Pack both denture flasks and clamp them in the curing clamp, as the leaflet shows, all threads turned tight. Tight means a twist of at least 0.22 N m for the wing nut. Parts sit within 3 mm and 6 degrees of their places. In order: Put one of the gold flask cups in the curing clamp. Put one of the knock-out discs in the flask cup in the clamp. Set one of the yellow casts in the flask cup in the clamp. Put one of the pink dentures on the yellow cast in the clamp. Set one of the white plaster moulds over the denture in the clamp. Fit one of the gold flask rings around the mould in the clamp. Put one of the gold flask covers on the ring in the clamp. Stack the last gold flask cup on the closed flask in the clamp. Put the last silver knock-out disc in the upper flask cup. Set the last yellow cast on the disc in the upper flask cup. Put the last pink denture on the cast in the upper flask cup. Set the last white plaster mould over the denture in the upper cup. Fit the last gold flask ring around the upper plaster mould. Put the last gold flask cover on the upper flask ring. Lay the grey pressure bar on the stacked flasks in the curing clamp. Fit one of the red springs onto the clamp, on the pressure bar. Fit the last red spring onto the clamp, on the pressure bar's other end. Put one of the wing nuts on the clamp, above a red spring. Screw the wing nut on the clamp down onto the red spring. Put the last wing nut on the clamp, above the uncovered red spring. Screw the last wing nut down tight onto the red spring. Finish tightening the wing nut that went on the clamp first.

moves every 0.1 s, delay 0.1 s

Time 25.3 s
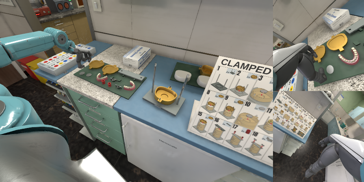C544 R618524189500600500564500577096t515488623i521606624m504606625e596537134 L423597405501600500472500404027t516482607i516424608m506456574e394540315 E540544

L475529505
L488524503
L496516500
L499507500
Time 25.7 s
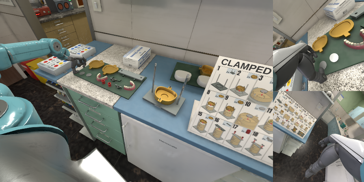C544 R618524189500600500564500577096t515488623i521606624m504606625e596537134 L414608407500600500472500404027t516482607i516424608m506456574e394541316 E540544

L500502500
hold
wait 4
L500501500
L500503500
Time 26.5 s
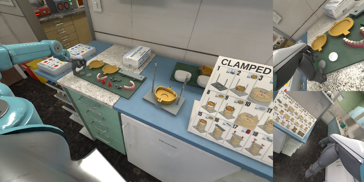C544 R618524189500600500564500577096t515488623i521606624m504606625e596537134 L414609407500600500472500404027t516482607i516424608m506456574e395541316 E540544

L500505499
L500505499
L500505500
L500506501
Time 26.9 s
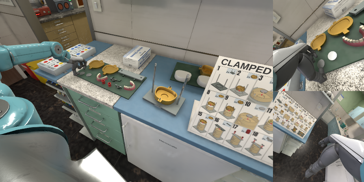C544 R618524189500600500564500577096t515488623i521606624m504606625e596537134 L414610406500600500472500404027t516482607i516424608m506456574e395542316 E540544

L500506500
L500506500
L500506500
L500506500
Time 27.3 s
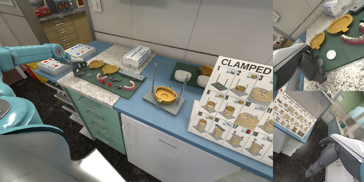C544 R618524189500600500564500577096t515488623i521606624m504606625e596537134 L414613406500600500472500404027t516482607i516424608m506456574e395542317 E540544

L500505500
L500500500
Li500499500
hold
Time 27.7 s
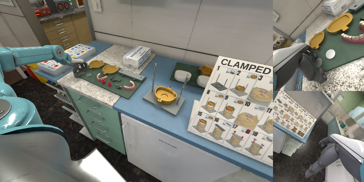C544 R618524189500600500564500577096t515488623i521606624m504606625e596537134 L414614407500600500472500404027t516482607i516424607m506456574e396542317 E540544

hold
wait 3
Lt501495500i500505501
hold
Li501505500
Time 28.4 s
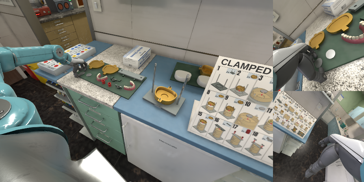C544 R618524189500600500564500577096t515488623i521606624m504606625e596537134 L414614407500600500472500404024t516480607i516426608m506456574e396542317 E540544

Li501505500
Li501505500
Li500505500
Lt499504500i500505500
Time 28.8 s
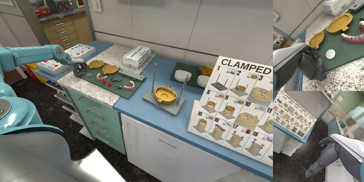C544 R618524189500600500564500577096t515488623i521606624m504606625e596537134 L414614407500600500472500404018t517477607i517432608m506456574e396542317 E540544

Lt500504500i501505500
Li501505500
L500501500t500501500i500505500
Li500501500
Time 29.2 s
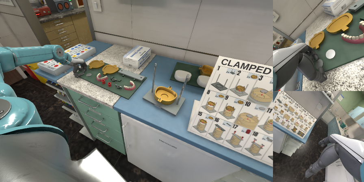C544 R618524189500600500564500577096t515488623i521606624m504606625e596537134 L414614407500600500472500404019t516481607i518437608m506457574e396542317 E540544

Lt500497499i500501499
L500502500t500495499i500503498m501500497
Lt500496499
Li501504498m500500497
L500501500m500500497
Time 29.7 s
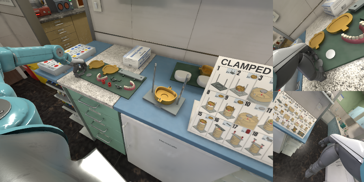C544 R618524189500600500564500577096t515488623i521606624m504606625e596537134 L414614407500600500472500404018t516479606i518436608m507457572e396542317 E540544

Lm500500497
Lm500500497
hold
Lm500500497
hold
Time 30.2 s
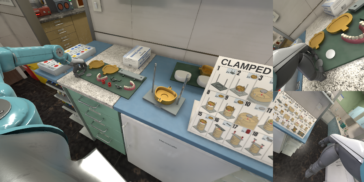C544 R618524189500600500564500577096t515488623i521606624m504606625e596537134 L414614407500600500472500404017t517479606i518436608m506456567e396542317 E540544

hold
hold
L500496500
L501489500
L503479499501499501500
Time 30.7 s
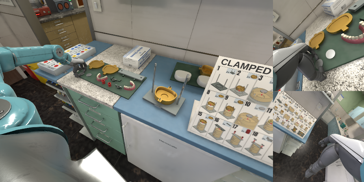C544 R618524189500600500564500577096t515488623i521606624m504606625e596537134 L414613406500600500472500404017t517479607i518436608m506456565e395542317 E540544

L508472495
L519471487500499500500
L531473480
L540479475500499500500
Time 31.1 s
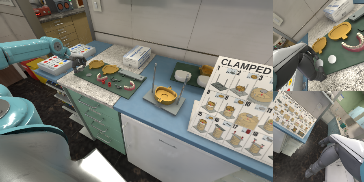C544 R618524189500600500564500577096t515488623i521606624m504606625e596537134 L418603404499600500473500404017t517479607i518436608m506456565e392540313 E540544

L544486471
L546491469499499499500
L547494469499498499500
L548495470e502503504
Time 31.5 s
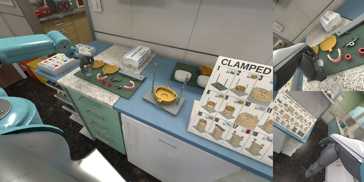C544 R618524189500600500564500577096t515488623i521606624m504606625e596537134 L433597394499600501474500403017t517479607i518436608m506456565e389538309 E540544

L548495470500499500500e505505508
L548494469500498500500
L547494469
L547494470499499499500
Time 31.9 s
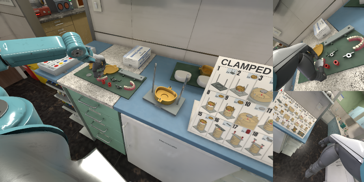C544 R618524189500600500564500577096t515488623i521606624m504606625e596537134 L453594381499600501476501403017t517479607i518436608m506456565e391539312 E540544

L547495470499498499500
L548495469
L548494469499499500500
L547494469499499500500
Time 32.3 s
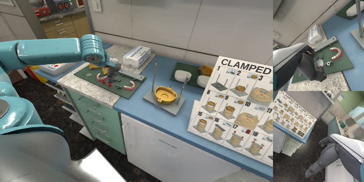C544 R618524189500600500564500577096t515488623i521606624m504606625e596537134 L476591366500600501479501402017t517479607i518436608m506456565e400541322 E540544

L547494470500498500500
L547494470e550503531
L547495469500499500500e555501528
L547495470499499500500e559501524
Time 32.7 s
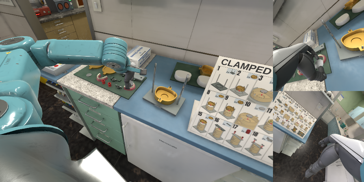C544 R618524189500600500564500577096t515488623i521606624m504606625e596537134 L496589353500600501481500402017t517479607i518436608m506456565e418544335 E540544

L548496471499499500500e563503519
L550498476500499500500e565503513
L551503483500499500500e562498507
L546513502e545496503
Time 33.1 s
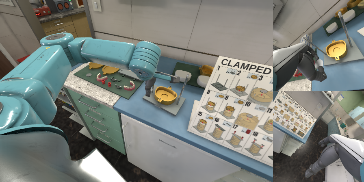C544 R618524189500600500564500577096t515488623i521606624m504606625e596537134 L516587341500600500483500401017t517479607i518436608m506456565e444544343 E540544

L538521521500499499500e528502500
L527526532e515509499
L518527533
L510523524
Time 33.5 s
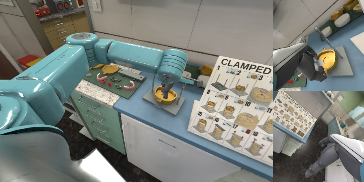C544 R618524189500600500564500577096t515488623i521606624m504606625e596537134 L533595347500600500485500401017t517479607i518436608m506457565e459545343 E540544

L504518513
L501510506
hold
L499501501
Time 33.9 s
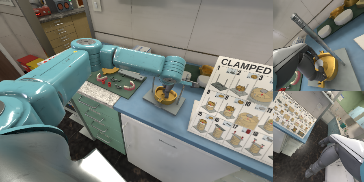C544 R618524189500600500564500577096t515488623i521606624m504606625e596537134 L536602353500600500485500401017t517479607i518436608m506457565e460549343 E540544

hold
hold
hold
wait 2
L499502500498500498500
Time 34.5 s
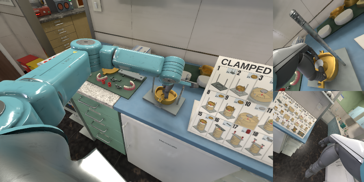C544 R618524189500600500564500577096t515488623i521606624m504606625e596537134 L536602354500600500485500401017t517479607i518436608m506457565e460549343 E540544

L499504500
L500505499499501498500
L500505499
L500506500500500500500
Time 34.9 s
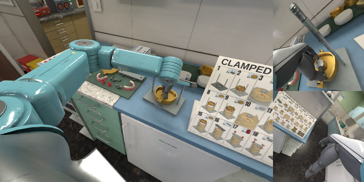C544 R618524189500600500564500577096t515488623i521606624m504606625e596537134 L535603354502600498484499401017t517479607i518436608m506457565e458550343 E540544

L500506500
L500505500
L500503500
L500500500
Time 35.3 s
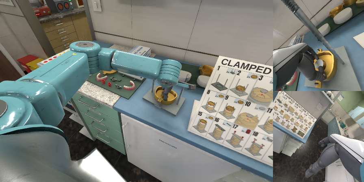C544 R618524189500600500564500577096t515488623i521606624m504606625e596537134 L535606354503600499484499401017t517479607i518437608m506457565e458551343 E540544

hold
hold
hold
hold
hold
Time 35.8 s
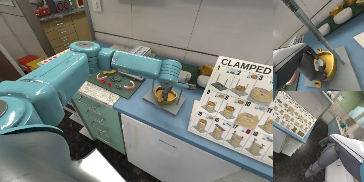C544 R618524189500600500564500577096t515488623i521606624m504606625e596537134 L535606353503600499484499401017t517479607i518437608m506457565e458551343 E540544

Lt499499499i500503499m500499500
Lt500499500i500501500m500499500
Lt500501500i500499500m500501500
Lt500502500i500498500m500501500
Lt500503500i500497500
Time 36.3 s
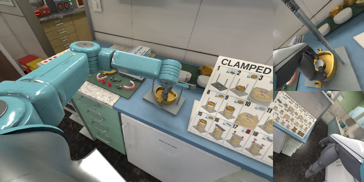C544 R618524189500600500564500577096t515488623i521606624m504606625e596537134 L535606354503600499484499401018t517479607i518436608m506456565e458551343 E540544

Lt500503500i500496500
Lt499505501i499488500m500500503
Lt499502500i498487500m500500506
Lt500500499i498488499m500500506
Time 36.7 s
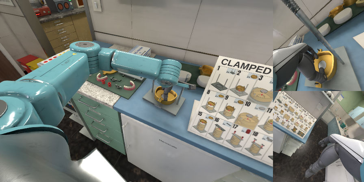C544 R618524189500600500564500577096t515488623i521606624m504606625e596537134 L535605354503600499484499401026t516484607i517428608m506457567e458551343 E540544

Lt500497499i498494500m500500505
L500496501i499497500m500500503
L500486501t500499500m500499502
L500479500i500500501
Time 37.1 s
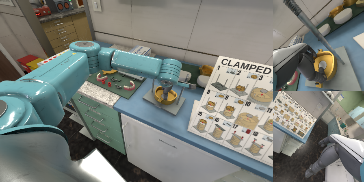C544 R618524189500600500564500577096t515488623i521606624m504606625e596537134 L535604354503600499484499401028t516482606i516421607m506457573e458550343 E540544

L500480500i500503501m500500501
L500486500i500504500
L500494500
hold
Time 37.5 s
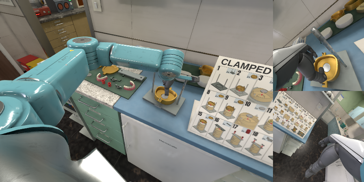C544 R618524189500600500564500577096t515488623i521606624m504606625e596537134 L535597354503600498484499401027t516482607i516424608m506457574e458547343 E540544

hold
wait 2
L499484502
L498466504
L495453510e494477501
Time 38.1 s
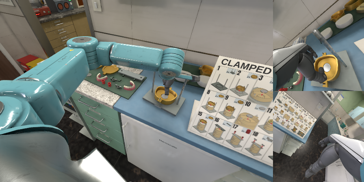C544 R618524189500600500564500577096t515488623i521606624m504606625e596537134 L535597353502600498484499401026t516482607i516425607m506457574e458546344 E540544

L492450516e493473500
L489450523
L487453527500501500500
L486458528
